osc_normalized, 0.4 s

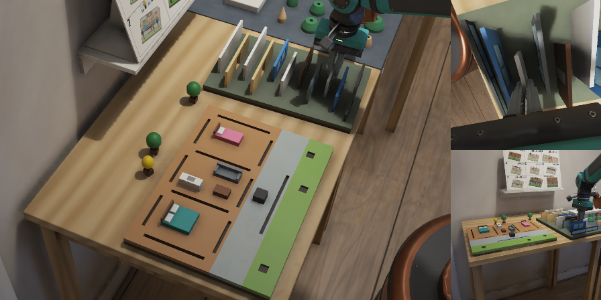R 502 -355 820, 1 0 -100, 96 -27 1, 5. Camera 702 810 1830, 2 -66 -75, -99 -9 5

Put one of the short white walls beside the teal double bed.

[0.008, -0.009, 0.176, 0.000, 0.000, 0.000, 1.00]
